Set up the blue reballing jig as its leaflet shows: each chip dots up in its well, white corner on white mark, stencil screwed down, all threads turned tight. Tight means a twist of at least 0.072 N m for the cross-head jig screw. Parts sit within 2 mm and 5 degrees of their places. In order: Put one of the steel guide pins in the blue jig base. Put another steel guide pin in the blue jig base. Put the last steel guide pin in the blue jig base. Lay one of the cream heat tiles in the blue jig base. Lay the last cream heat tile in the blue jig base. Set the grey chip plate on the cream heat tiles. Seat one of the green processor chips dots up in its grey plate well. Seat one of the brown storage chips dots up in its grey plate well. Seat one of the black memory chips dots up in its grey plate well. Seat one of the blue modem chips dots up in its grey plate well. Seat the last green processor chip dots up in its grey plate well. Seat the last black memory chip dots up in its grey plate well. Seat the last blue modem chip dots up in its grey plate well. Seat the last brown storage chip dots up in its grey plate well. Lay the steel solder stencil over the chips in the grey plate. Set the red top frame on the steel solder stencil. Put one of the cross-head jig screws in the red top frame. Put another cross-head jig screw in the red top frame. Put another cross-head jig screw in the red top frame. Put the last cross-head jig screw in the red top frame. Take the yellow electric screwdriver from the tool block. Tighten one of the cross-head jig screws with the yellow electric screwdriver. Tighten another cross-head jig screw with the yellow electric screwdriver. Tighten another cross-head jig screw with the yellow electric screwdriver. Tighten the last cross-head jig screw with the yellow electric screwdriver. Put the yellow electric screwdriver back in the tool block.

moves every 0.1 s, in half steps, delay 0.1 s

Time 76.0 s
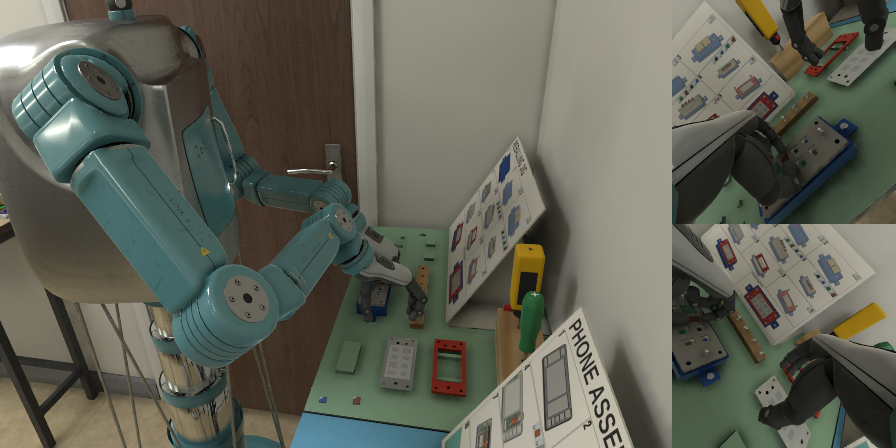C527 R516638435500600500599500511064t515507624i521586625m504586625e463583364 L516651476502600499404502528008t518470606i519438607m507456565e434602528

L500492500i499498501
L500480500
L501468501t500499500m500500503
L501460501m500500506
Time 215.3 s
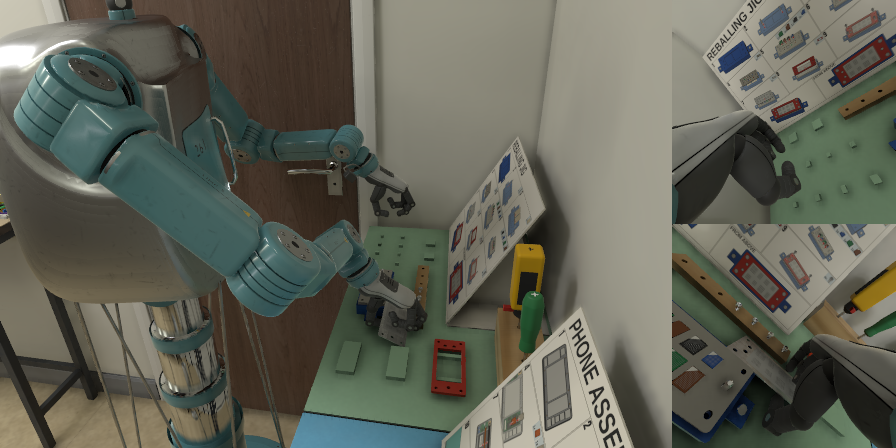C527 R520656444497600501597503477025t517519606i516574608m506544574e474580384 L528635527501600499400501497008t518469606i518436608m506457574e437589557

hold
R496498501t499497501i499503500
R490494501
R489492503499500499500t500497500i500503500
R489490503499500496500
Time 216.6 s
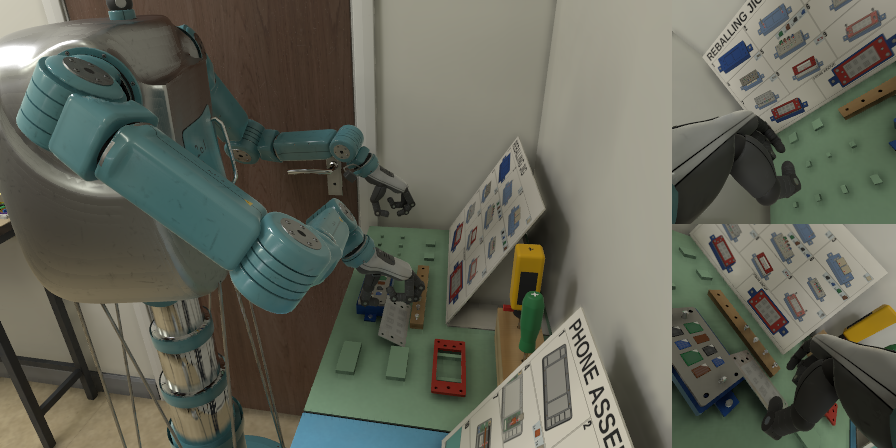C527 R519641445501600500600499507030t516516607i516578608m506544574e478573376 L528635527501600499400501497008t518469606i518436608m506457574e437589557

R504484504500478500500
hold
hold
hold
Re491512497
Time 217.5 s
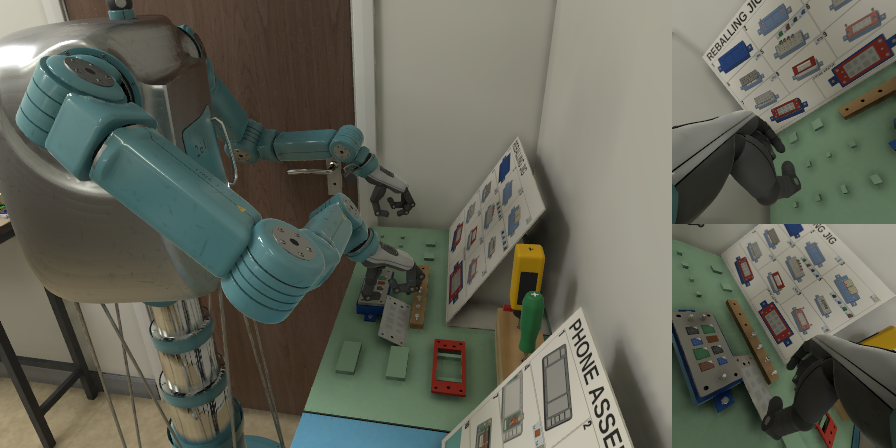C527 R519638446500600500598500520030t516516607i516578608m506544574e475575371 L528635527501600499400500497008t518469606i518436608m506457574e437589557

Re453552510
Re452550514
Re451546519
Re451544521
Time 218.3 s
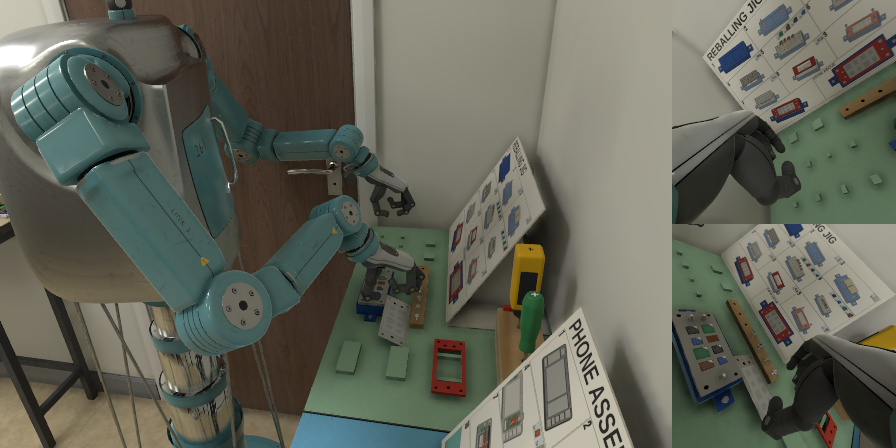C527 R519638446500600500598500520030t516516607i516578608m506544574e458591377 L528635527501600499400501497008t518469606i518436608m506457574e437589557

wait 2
Rt500496505i499506503m499501505
Rt501483511i500523506m498512524
Rt501468510i503540502m497546539
Rt499458498i505539496m498576528
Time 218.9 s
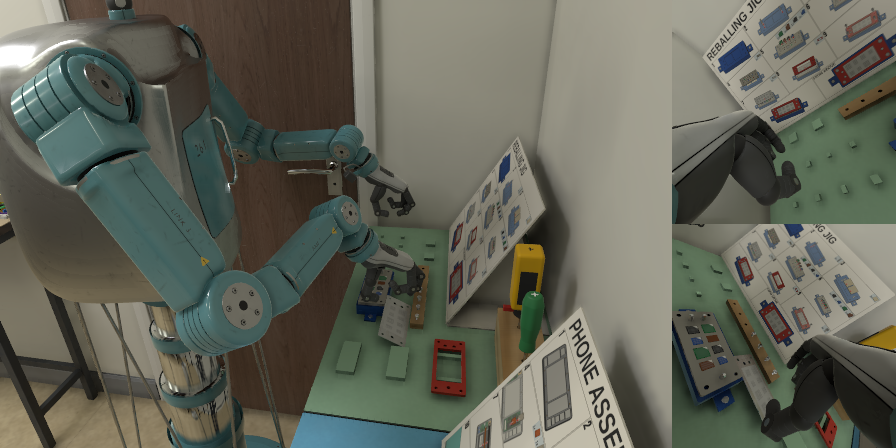C527 R519638446500600500598500520042t517510613i515587612m506546583e459591377 L528635527501600499400501497008t518469606i518436608m506457574e437589557

Rt496465489i505524494m500572507
Rt497480488i503513495m501543493
Rt499493493
hold
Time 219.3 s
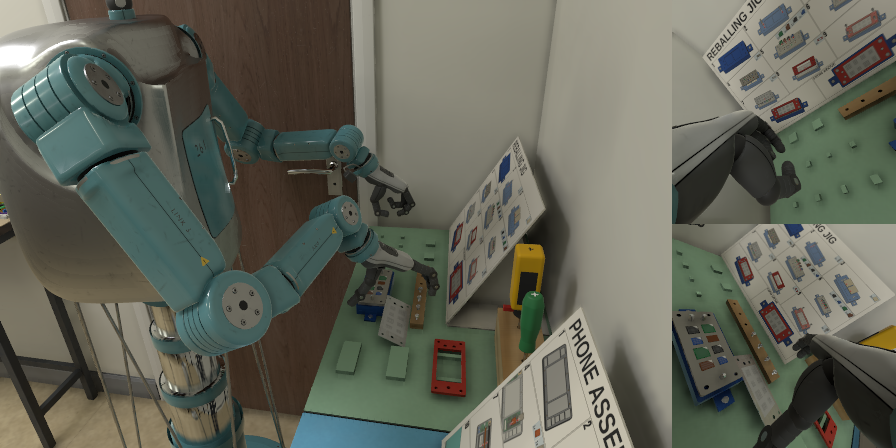C527 R519638446500600500598500520096t514465609i521627608m504626610e459591377 L528635527501600499400501497008t518469606i518436608m506457574e437589557

R500500500501498501500t501503502i500497503m500498503
R501500501504488501500t500502500i500498501m500499500
R503502500509474503500t500504503i500496502m500498501
R504504501514458506500t500501501i500499501
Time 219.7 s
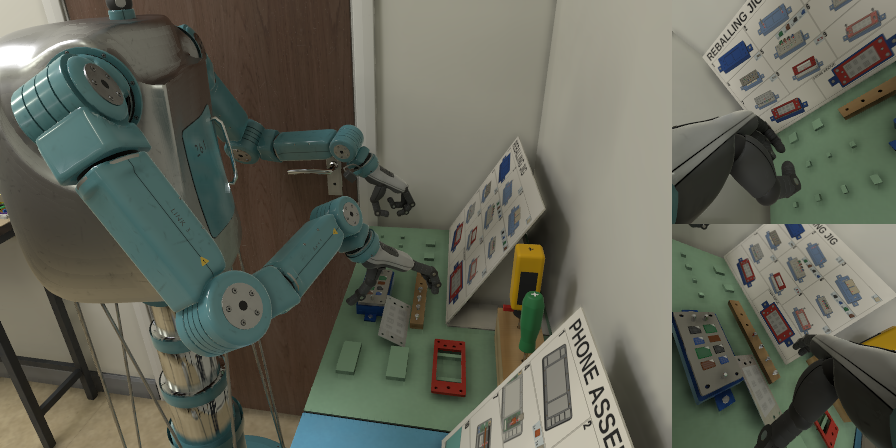C527 R519638446500600501597500524096t515465608i521628609m504628610e459591376 L528635527501600499400501497008t518469606i518436608m506457574e437589557

R504504501518444510500t500501501i500498502m500498501
R507502501521436513500t500504503i500496503m500497502
R510502501521436515500t500500501i500499501m500499502
R511502503518436518500t500501501i500499501m500501500
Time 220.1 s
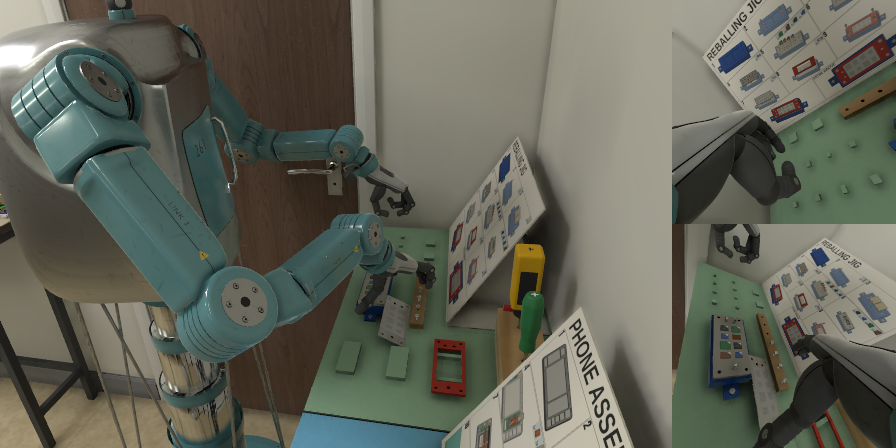C527 R519639447491599511581501558096t515468610i521625611m504626611e463584367 L528635527501600499400501497008t518469606i518436608m506457574e437589557

R513502504516436518500t500498499i500502499m500501500
R513506507513440518500
R509516508511444517500
R504530507507454510500
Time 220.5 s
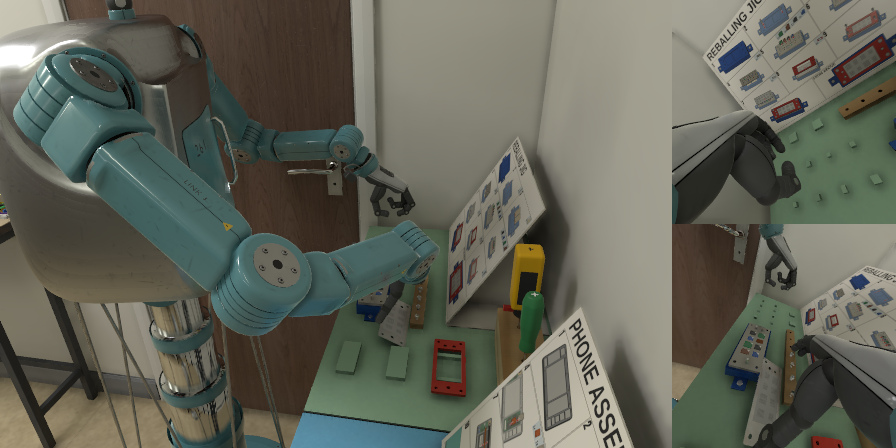C527 R521641447472595513548502588096t515468610i521625611m504627611e474577372 L528635527501600500400501497008t518469606i518436608m506457574e437589557

R500538506503466503500
R499528501500480500500
hold
hold
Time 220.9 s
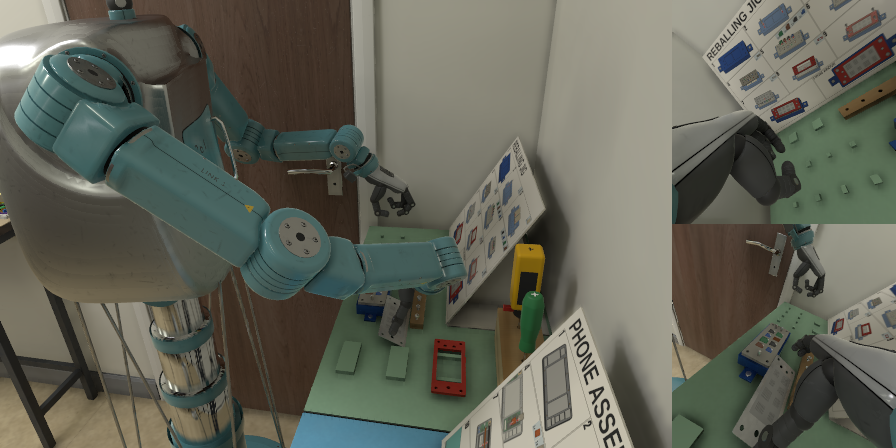C527 R521647449465593509523500597096t515467610i521626611m504627611e478577387 L528635527501600500400501497008t518469606i518436608m506457574e437589557

hold
R497508500
R492516500
R489522503
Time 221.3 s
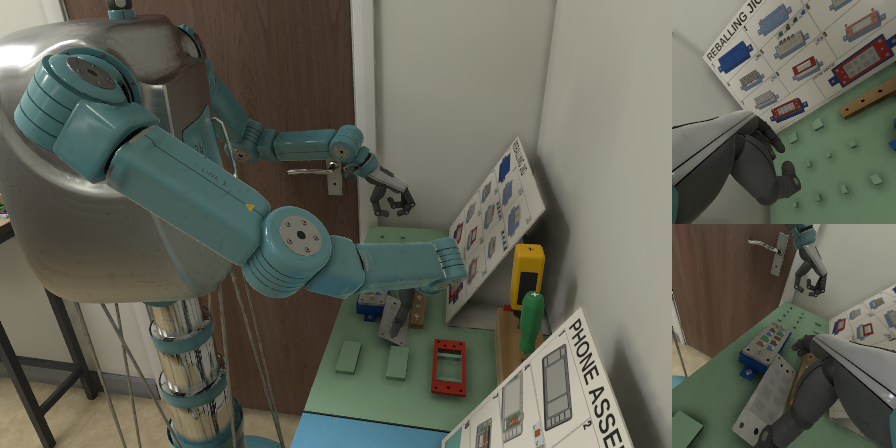C527 R521647448465593508523500597096t515467610i521626611m504627611e478577387 L528635527501600499400501497008t518469606i518436608m506457574e437589557

R490522501
R493520501
R493516501
R496510501
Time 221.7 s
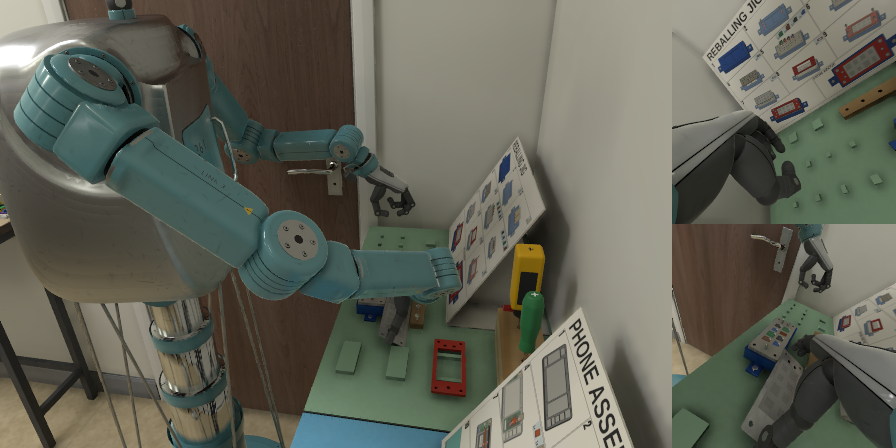C527 R519652449465593508523500597096t515467610i521626611m504627611e477578389 L528635527501600499400501497008t518469606i518436608m506457574e437589557

hold
hold
hold
Rt500506505i500494505m500494505
Rt500510508i500488509m500489509
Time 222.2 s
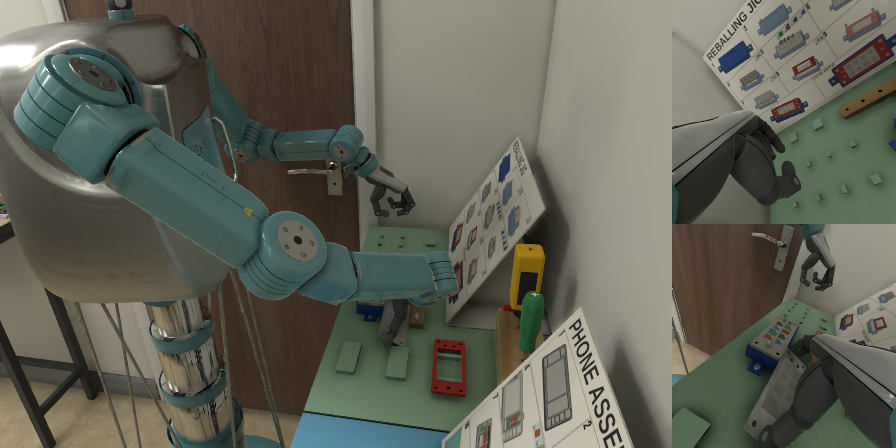C527 R518653449465593508523500597096t515467610i521626611m504627612e477579389 L528635527501600499400501497008t518469606i518436608m506457574e437589557

Rt500512507i500487509m500488509
Ri500497502m500494504
Rt500499500i500496502m500499500
Rt500501500i500493503m500498499
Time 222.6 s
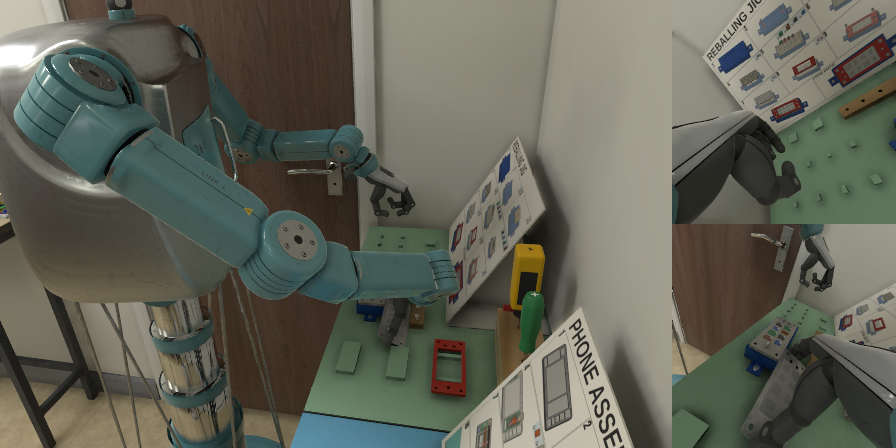C527 R519653449465593508523500597096t515475616i521619617m504617620e477579389 L528635527501600499400501497008t518469606i518436608m506457574e437589557

Rt500506502i500489504m500496500
Rt500510504i500490504
Rt500511505i500487506m500493503
Rt500510504i500489505m500494503
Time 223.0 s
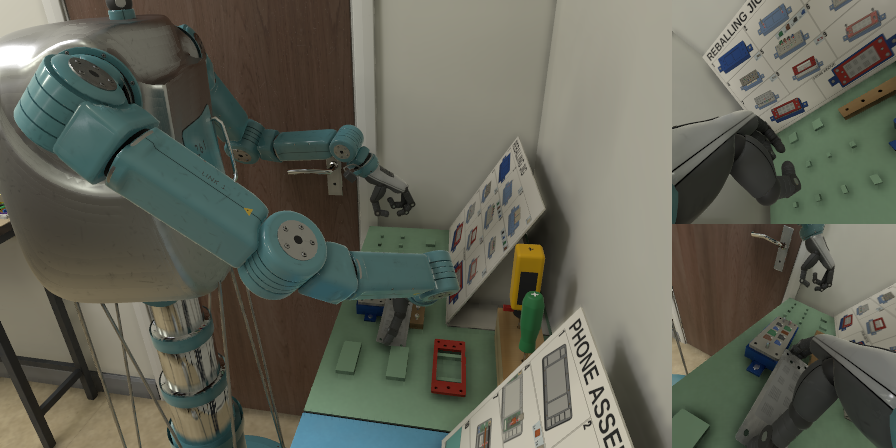C527 R519653449465593508523500597096t515479617i521613620m504614620e477579389 L528635527501600499400501497008t518469606i518436608m506457574e437589557

Rt500508503i500488505m500494503
Rt500508502i500488504m500495502
Rt500507502i500487504m500496502
Rt500508502i499486505m500495502
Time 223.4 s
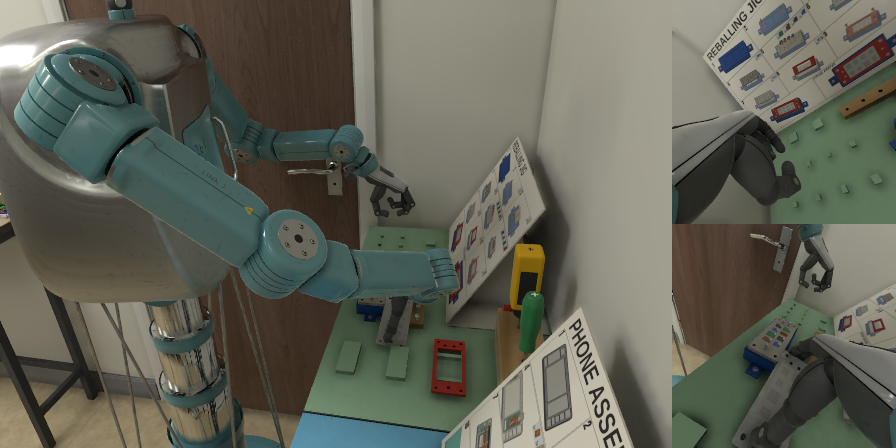C527 R519652450465593508523500597096t516486620i521610622m504607623e477579390 L528635527501600499400501497008t518469606i518436608m506457574e437589557

Rm500497501
R496506487t501498500i499496501m500504498
R494504483t504485495i500510494m500516492
Rt500478489i500515490m500520489
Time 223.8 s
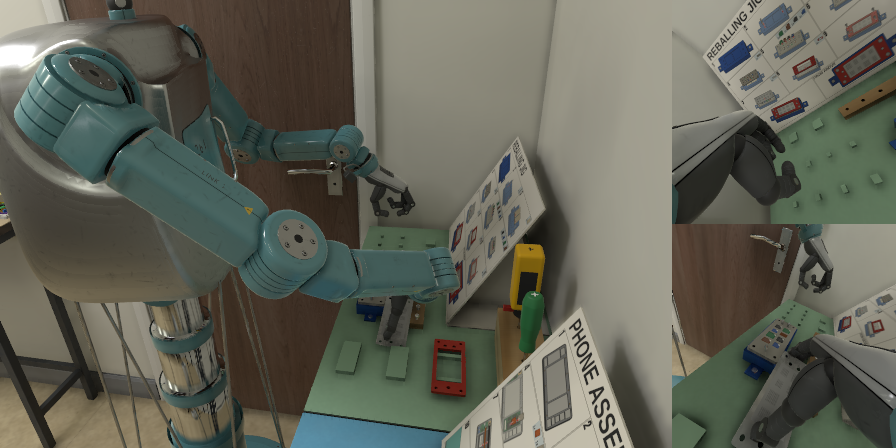C527 R519652449465593508523500597096t517488622i521612621m504607623e477579389 L528635527501600499400501497008t518469606i518436608m506457574e437589557

Rt497483490i500510492m500513492
Rt496490492i500509491m500509493
Ri500505495
Ri500502498
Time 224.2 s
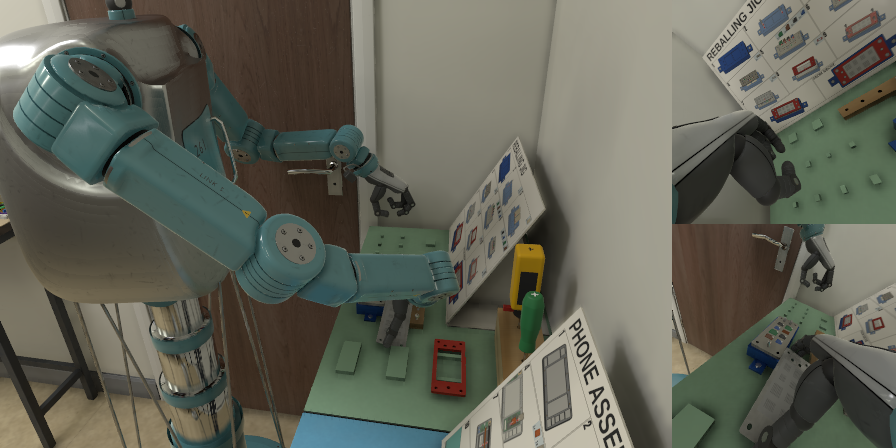C527 R518652448465593508523500597096t515467610i521626610m504625612e476579388 L528635527501600499400501497008t518469606i518436608m506457574e437589557

Rt500500499
hold
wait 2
R504484499
R511470497500502500500
